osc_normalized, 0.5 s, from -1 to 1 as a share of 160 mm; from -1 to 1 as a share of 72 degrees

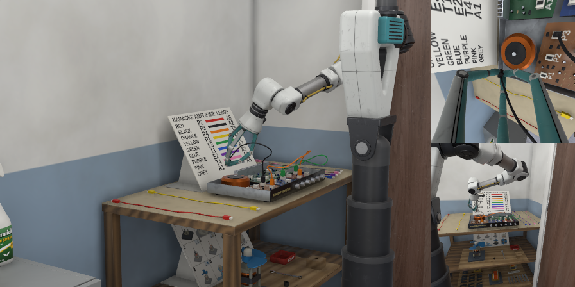R 577 -183 955, 51 6 -86, -78 45 -43, 3, tips 0 -15 198, 3 2 198, -4 2 199. Base. Camera -606 1649 1345, 55 -82 -15, -83 -56 0

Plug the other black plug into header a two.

[-0.017, -0.383, -0.002, 0.132, 0.247, -0.333, 0.67, 0.000, 0.000, 0.000, 0.000, 0.000, 0.000, 0.000, 0.000, 0.000, 0.000, 0.000, 0.000]
